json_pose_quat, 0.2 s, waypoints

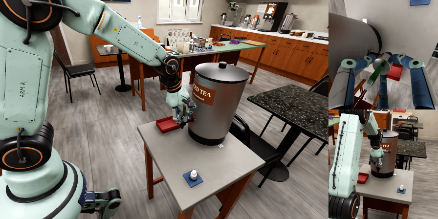R 499 26 965, 35 -2 -94, -87 37 -33, 39, tips 0 -28 146, 24 14 146, -23 13 145. Camera 211 -436 1365, 32 76 -57, 93 -37 3
{"arm": {"position": [0.499, 0.026, 0.965], "rotation": [0.140, -0.552, 0.815, -0.109], "gripper": 0.039, "thumb": [0.000, -0.028, 0.146], "index": [0.024, 0.014, 0.146], "middle": [-0.023, 0.013, 0.145]}}

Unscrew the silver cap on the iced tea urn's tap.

{"arm": {"position": [0.499, 0.025, 0.967], "rotation": [0.140, -0.552, 0.814, -0.112], "gripper": 0.024, "thumb": [0.000, -0.022, 0.144], "index": [0.018, 0.009, 0.144], "middle": [-0.018, 0.010, 0.144]}}
